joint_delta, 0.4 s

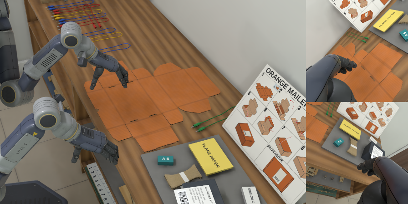R joints 87 36 -65 129 42 -98 9, 383 -310 989, 0 0 -100, 100 0 0, 96, tips 15 -12 123, 21 106 124, 4 106 125, -13 107 122, -28 104 102. L joints -69 43 43 107 -43 -97 3, 459 4 1008, 0 0 -100, -100 0 0, 96, tips 15 12 123, 21 -106 124, 4 -106 125, -13 -107 122, -28 -104 102. Torso joints 604. Base. Camera 368 -1141 1925, 17 74 -65, 98 -18 4

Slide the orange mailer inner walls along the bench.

R500499500500500500499500 L500500498500500499501500 T456 B500500500
